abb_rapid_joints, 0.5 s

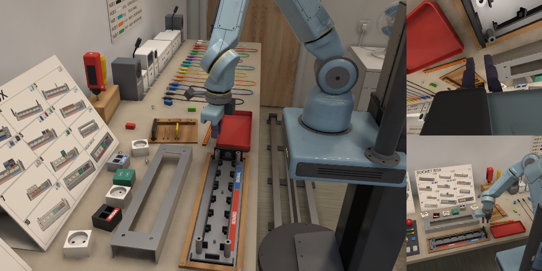R joints 5 33 46 128 -54 41 -103, 391 200 934, 1 -1 -100, 24 97 0, 17. Torso joints 537. Base. Camera 331 1052 1405, 10 -86 -50, -99 -12 1
MoveAbsJ [4.6,32.8,45.8,128.4,-53.9,41.0,-103.0], vmax, fine, tool0;
g_MoveTo 16.8;
Set_torso [536.5];
Set_base [0.0,0.0,0.0];

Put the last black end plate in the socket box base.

MoveAbsJ [8.2,38.1,35.2,109.8,-44.8,49.0,-87.6], vmax, fine, tool0;
Set_base [0.0,-0.2,0.0];
